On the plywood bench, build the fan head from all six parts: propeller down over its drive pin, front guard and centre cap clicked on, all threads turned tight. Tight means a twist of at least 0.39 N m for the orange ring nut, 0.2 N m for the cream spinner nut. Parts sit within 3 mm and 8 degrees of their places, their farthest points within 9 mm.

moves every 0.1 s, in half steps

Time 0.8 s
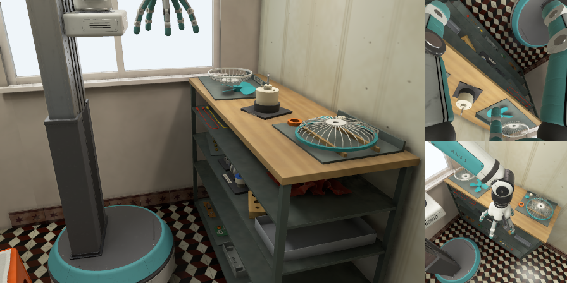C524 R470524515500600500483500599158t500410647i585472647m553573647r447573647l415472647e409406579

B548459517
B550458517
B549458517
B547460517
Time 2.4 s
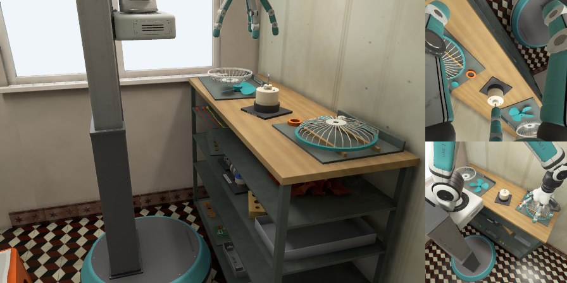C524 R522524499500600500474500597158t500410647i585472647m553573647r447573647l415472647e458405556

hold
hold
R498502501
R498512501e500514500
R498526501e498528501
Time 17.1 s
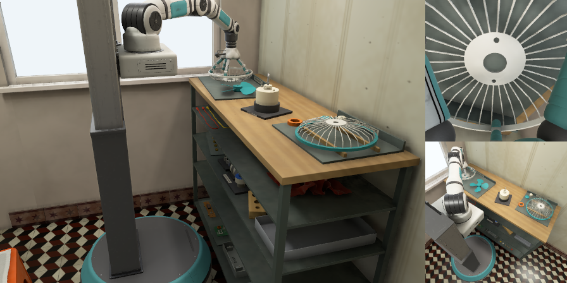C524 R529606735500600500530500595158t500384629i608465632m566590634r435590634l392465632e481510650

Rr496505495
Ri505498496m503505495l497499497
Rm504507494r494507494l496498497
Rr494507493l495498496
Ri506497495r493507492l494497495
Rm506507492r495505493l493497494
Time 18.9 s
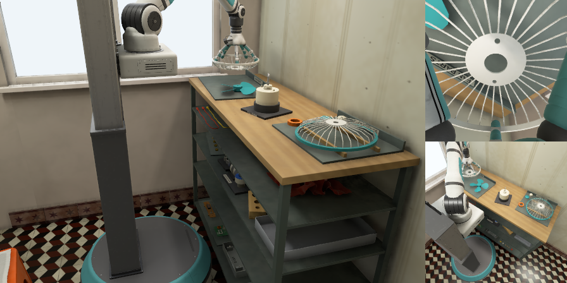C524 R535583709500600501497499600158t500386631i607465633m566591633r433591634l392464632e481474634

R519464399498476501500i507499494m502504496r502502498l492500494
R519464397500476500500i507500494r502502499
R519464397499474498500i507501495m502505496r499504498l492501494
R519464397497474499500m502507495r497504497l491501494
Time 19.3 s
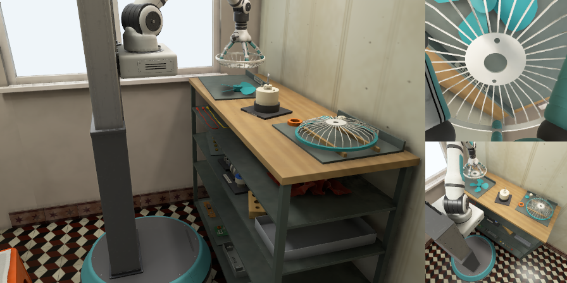C524 R539576688500600501478499598158t500385631i608465632m566591633r436591633l392465633e480460621

R519464399498476501500
R519466399498476501500i505498496m504504496r494503495l498498497
R521466398498474501500i506496494r493504494l498496496
R519464397498474501500i507495494m505502496r492503494l499495497
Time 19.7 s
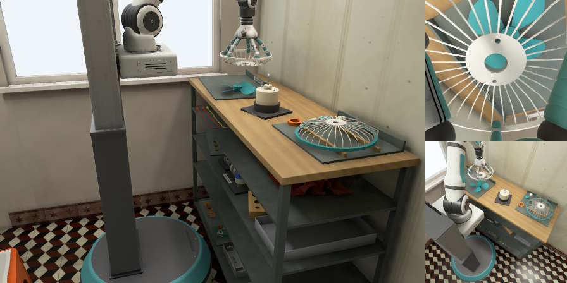C524 R543571668500600501462499592158t500386631i608466633m566592633r434591633l392466633e479452609

R519464397500476500500m504501496l502496499
R519466397499476498500i507495494m504500497r493505494l500498499
R521470398497474499500i506496494m503501498r495506494l497500498
R521472398498474501500i503500497m500504497r499507495l495502497
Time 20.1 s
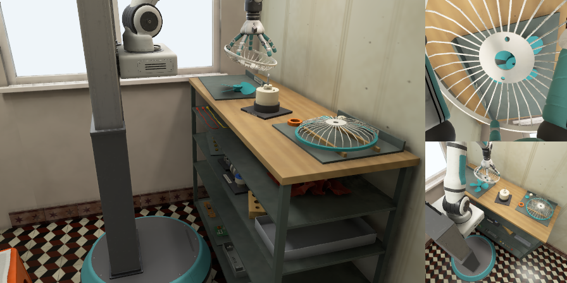C524 R548563644501600501443500582158t500382628i609462632m569591631r430592631l393462632e475445597

R518478395498476501500i504502497m499504498r502504498l496502498
R520482394500476500500i500503500r502501500
R515486414500480500500i499501501
R507492457i498500500m501501499
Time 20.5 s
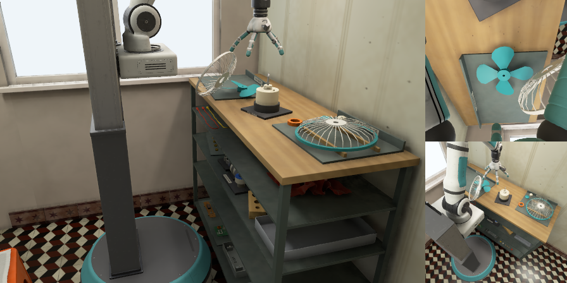C524 R552559623500600501429499571158t500381627i612465630m568594630r432595630l390464630e473442588

R499498489497496499500
R498500501
Ri502499499
Ri503499498
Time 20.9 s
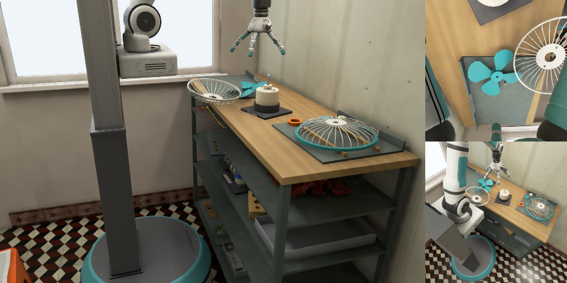C524 R552559622500600500428500569158t500381627i609465631m568594630r432594630l389464630e473442588

R498498496
hold
hold
hold
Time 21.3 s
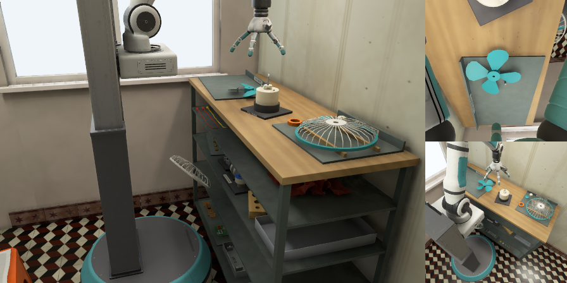C524 R552559622500600500428500569158t500381627i611464630m568594630r432594630l389464630e473442588

hold
hold
hold
hold
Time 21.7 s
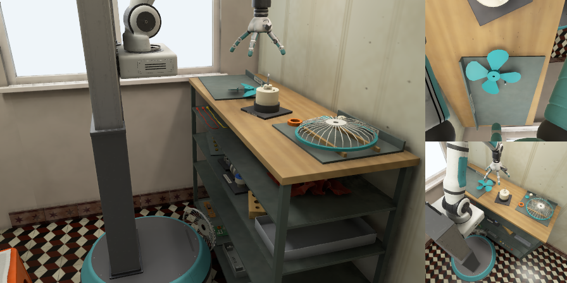C524 R552559622500600500428500569158t500381627i611464630m568594630r432594630l389464630e473442588

hold
hold
hold
hold
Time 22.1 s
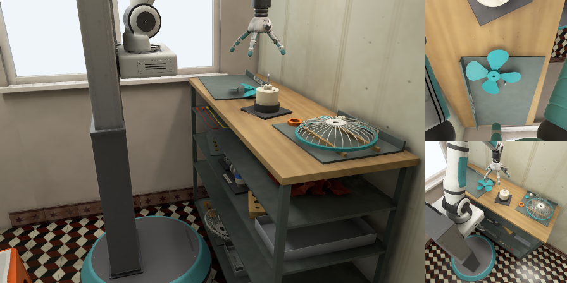C524 R552559622500600500428500569158t500381627i611464630m568594630r432594630l389464630e473442588

hold
hold
hold
hold
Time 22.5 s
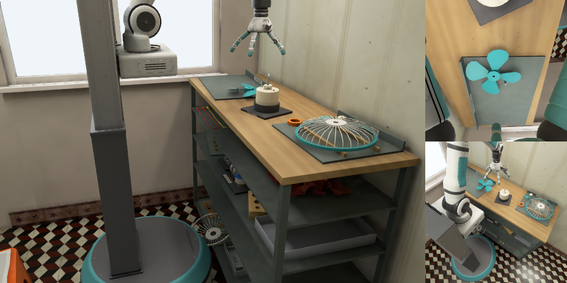C524 R552559622500600500428500569158t500381627i611464630m568594630r432594630l389464630e473442588

hold
hold
hold
hold
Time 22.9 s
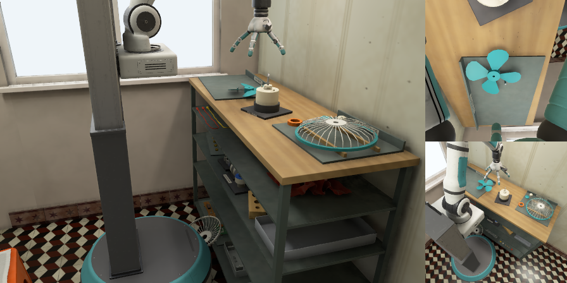C524 R552559622500600500428500569158t500381627i611464630m568594630r432594630l389464630e473442588

B500499500
B500491500
B500476500
B500461500
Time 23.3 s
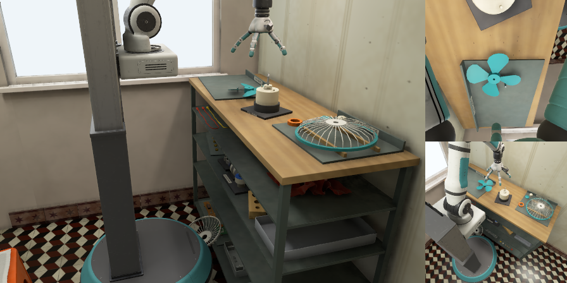C524 R554559616500600499428501569158t500381627i611464630m568594630r432594630l389464630e474442584

B499450500
B499446500
B499449500
B500459500
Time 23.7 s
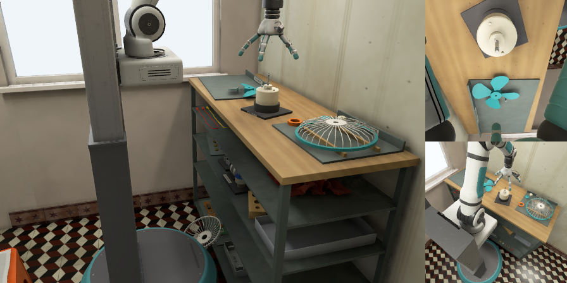C524 R560559593500600500428500570158t500381627i611464630m568594630r432594630l389464630e479442562

B500474500
B500490500
hold
hold
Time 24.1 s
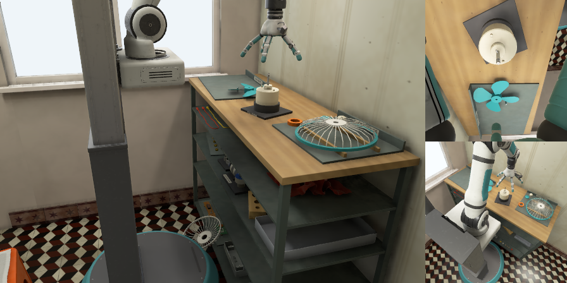C524 R560559590500600500428500569158t500381627i611464630m568594630r432594630l389464630e481442556

hold
hold
hold
hold
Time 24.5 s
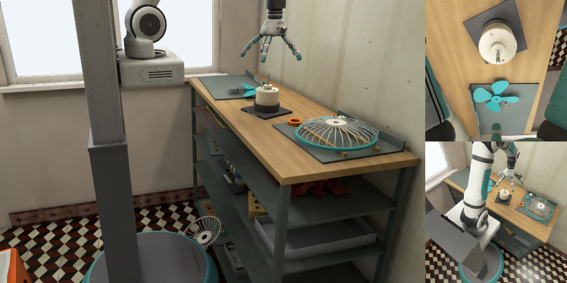C524 R561559589500600500428500569158t500381627i611464630m568594630r432594630l389464630e481442556

hold
R497498499t500503503i497501503m498497503r502497503l503501503
R488498503501500497500t500529519i475508517m485479517r515478517l525508517
R476498509502502495500m485479516
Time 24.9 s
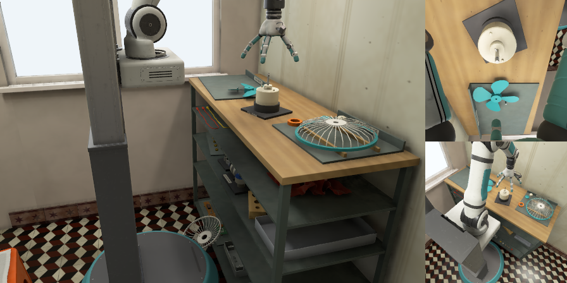C524 R559559590501600500428501570158t500396639i600468639m561585639r439585639l401468639e480441556

R460498518502502495500r512483512
R445498530504502494500
R430500539503504492500l503501501
R417502545503504492500
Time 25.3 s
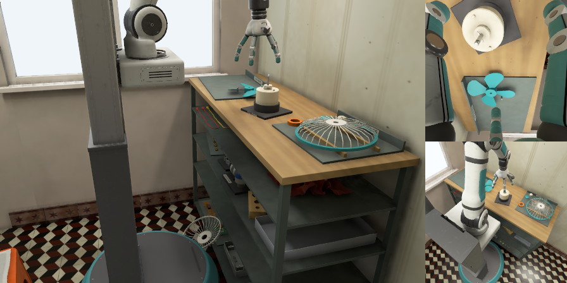C524 R547559598507600502430504571158t500411647i586472647m553573646r447573646l414472647e472438555

R410502548503502492500
R407504552505502491500
R407508552505504491500
R406510550505504491500
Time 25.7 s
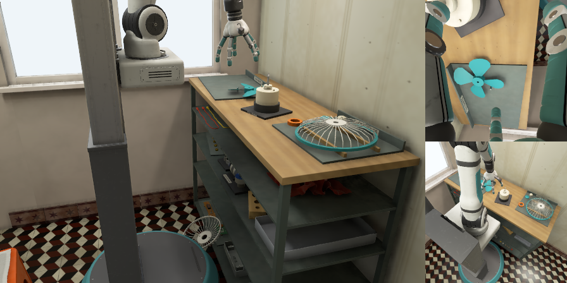C524 R527561610514599504432507573158t500411647i586472647m553573646r447573646l414472646e461436554

R408514549505504491500
R409518551505504491500
R409522551505504491500
R411524550505504491500
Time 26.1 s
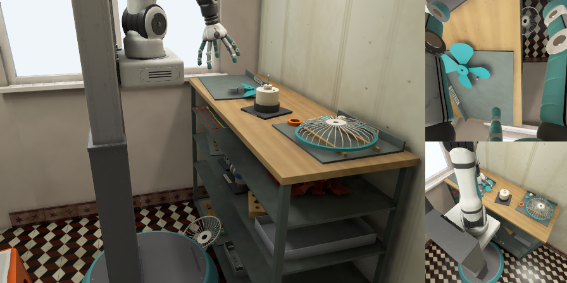C524 R507565622522597506435510575158t500410647i586472647m553573646r447573646l414472646e455435554

R412528549505504491500
R412534549505504491500
R414542548505504491500
R418546547505504491500
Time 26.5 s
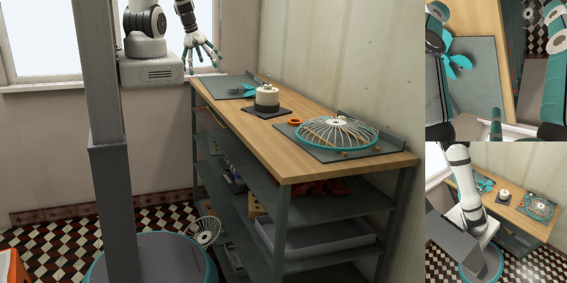C524 R491572631529595508438513577158t500410647i586472647m553573646r447573646l414472646e453436562

R422552545505504491500
R423556542505504491500
R428564540504502494500
R433570537504502494500
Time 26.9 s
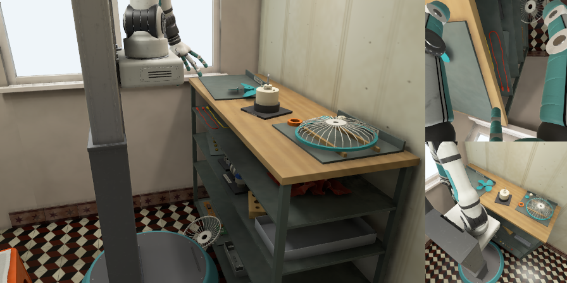C524 R473587643536593509441516579158t500410647i586472647m553573646r447573646l414472646e449442579

R438578533504504494500
R444582530504502494500
R453586526503502497500
R457590522
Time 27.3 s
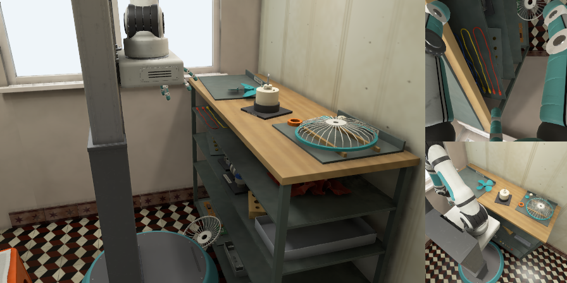C524 R462603649541591510443517580158t500410647i586472647m553573646r447573646l414472646e441454598

R464596519503500501500
R472598515
R478600510
R484602508
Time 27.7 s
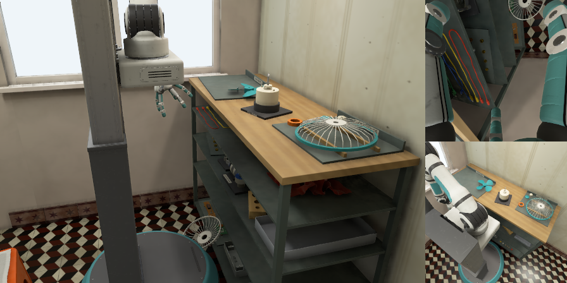C524 R455627653541591510443517581158t500410647i586472647m553573646r447573646l414472646e435471613

R489602505
R495602503
R497604499
R500604496
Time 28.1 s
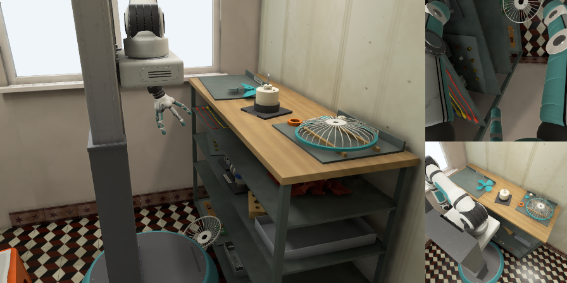C524 R454651654540591510443516581158t500410647i586472647m553573646r447573646l414472646e433491624

R506604493
R510602493
R514600491
R513594490
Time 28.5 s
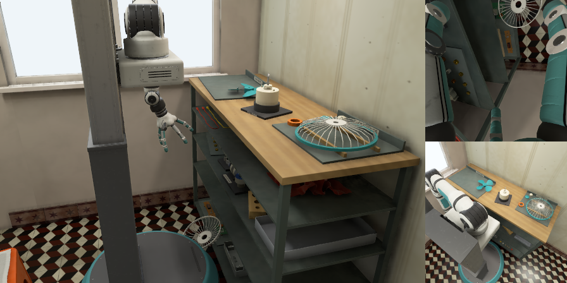C524 R456673652540591510443516581158t500410647i586472647m553573646r447573646l414472646e433513629

R513582490
R512566492
R508546494
R505530496
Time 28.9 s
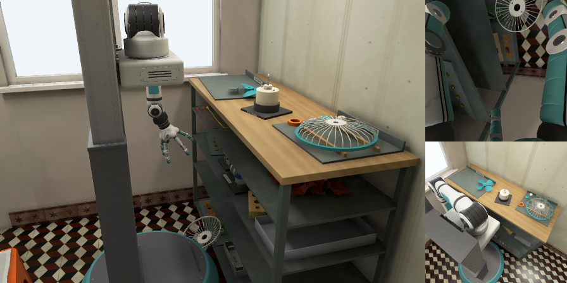C524 R458686651540591510443516581158t500410647i586472647m553573646r447573646l414472646e435528629

R501514497
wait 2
R501498497
hold
R501502497
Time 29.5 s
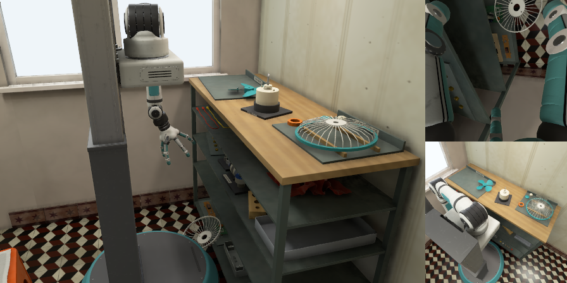C524 R458688651540591510443516580158t500410647i586472647m553573646r447573646l414472646e435530629

R501508497e497512499
R501514497e500518500
R501520497e498526501
R500526500e500530500
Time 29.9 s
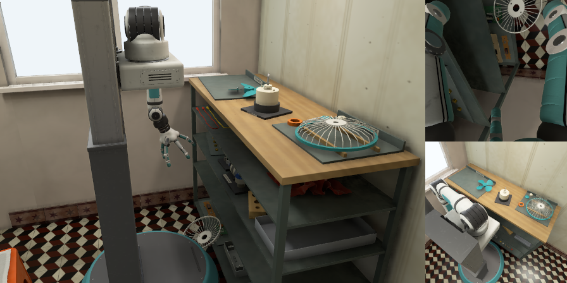C524 R458691651540591510443516580158t500410647i586472647m553573646r447573646l414472646e435533629

R500532500e497536499
R499538498e497544499
R500546496e497552499
R502542499e500546500
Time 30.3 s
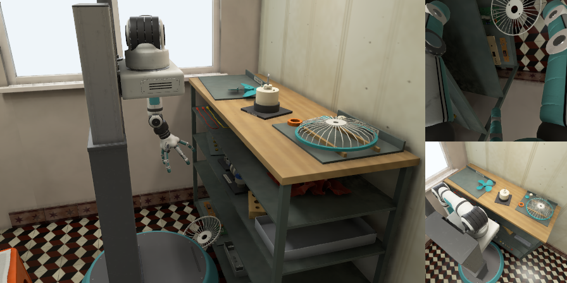C524 R458700651540591510443516580158t500410647i586472647m553573646r447573646l414472646e435542629

R502542499e500546500
R500540500e498544501
R499542498e497546499
R500536500e497542499
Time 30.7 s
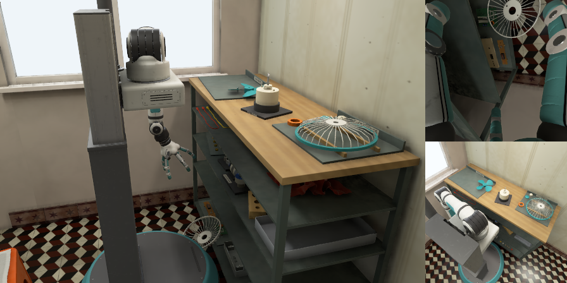C524 R458709651540591510443516581158t500410647i586472647m553573646r447573646l414472646e435552629

R502530499e500534500
R501532497e500536500
R501532497e498536501
R500536500e498540501
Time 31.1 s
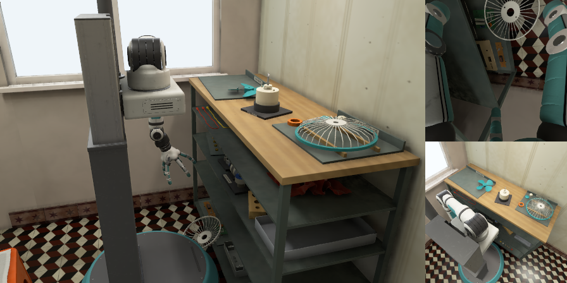C524 R458717651540591510443516580158t500410647i586472647m553573646r447573646l414472646e435559629

R500544500e497548499
R501540497e497544499
R501534497e498538501
R499538498e498542501
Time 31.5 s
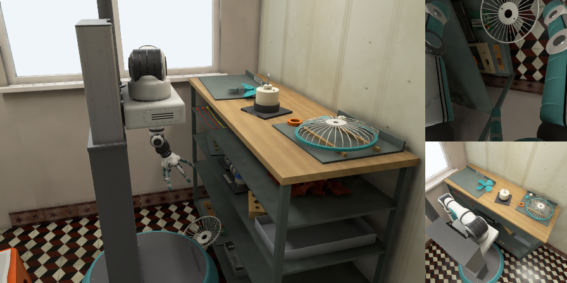C524 R458726651540591510443516580158t500410647i586472647m553573646r447573646l414472646e435568629

R499540498e498544501
R500542500e500546500
R502544499e500548500
R501542497e500548500
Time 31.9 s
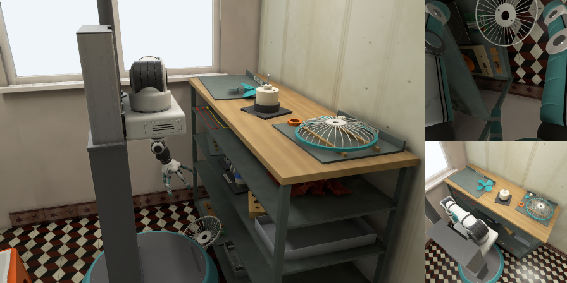C524 R458735651540591510443516580158t500410647i586472647m553573646r447573646l414472646e435578629

R501538497e500542500
R500538500e497542499
R500536500e498540501
R500538500e498542501
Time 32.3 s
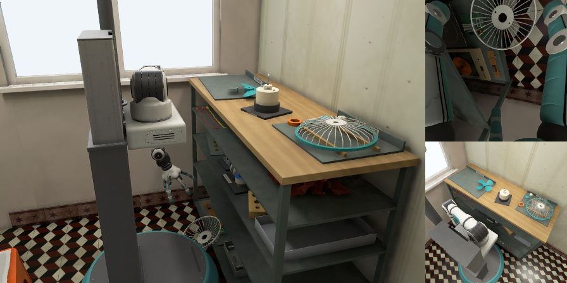C524 R458744651540591510443516581158t500410647i586472647m553573646r447573646l414472646e435586629

R501542497e500546500
R501540497e500544500
R500540500e497544499
R500536500e497540499
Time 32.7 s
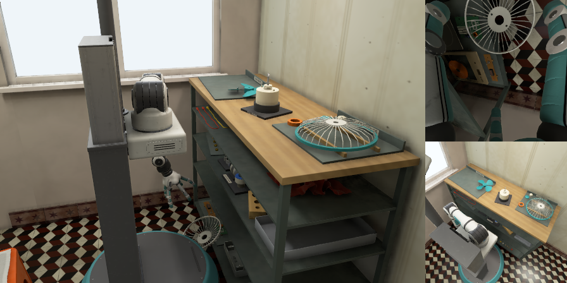C524 R458753651540591510443516581158t500410647i586472647m553573646r447573646l414472646e435595629

R501530497e498534501
R501536497e498540501
R500542500e498546501
R500546500e497550499
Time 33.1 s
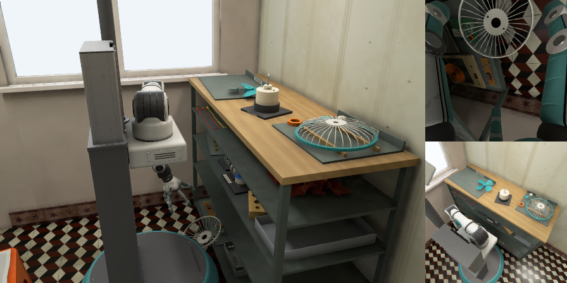C524 R458762651540591510443516580158t500410647i586472647m553573646r447573646l414472646e435604629

R500542500e497544499
R501540497e500544500
R500540500e500544500
R500540500e498544501
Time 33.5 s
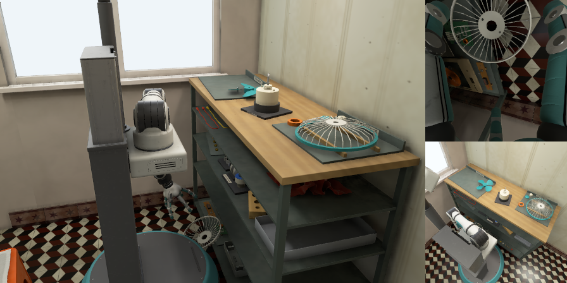C524 R458771651540591510443516580158t500410647i586472647m553573646r447573646l414472646e435613629

R499542498e497546499
R501536497e498540501
R502536499e500540500
R500538500e500542500
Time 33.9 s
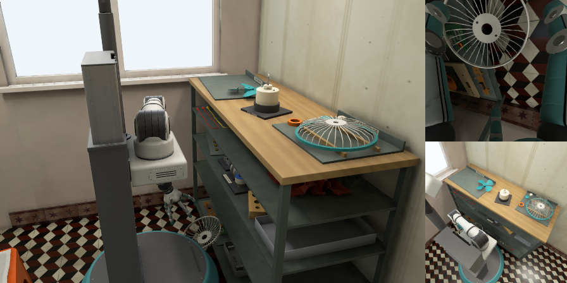C524 R459780651540591511443516580158t500410647i586472647m553573646r447573646l414472646e435622629

R499536498e498538501
R499528498e498532501
R500520500e498524501
R502514499
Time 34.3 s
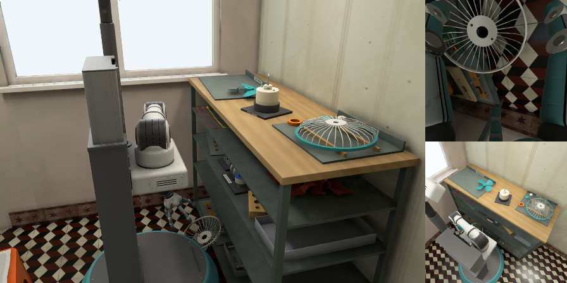C524 R458786651540591511443516580158t500410647i586472647m553573646r447573646l414472646e435628629

R502508499
R500504500
hold
hold
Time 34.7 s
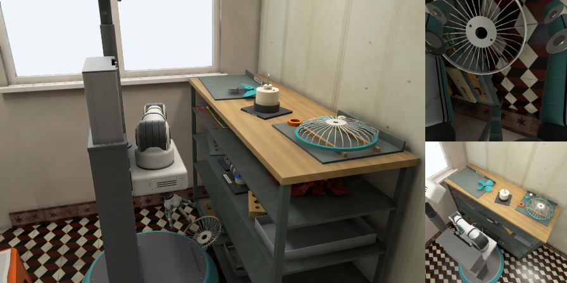C524 R458788651540591510443516581158t500410647i586472647m553573646r447573646l414472646e435630629

R509506500
R519514502
R530526504499498498500
R541534508
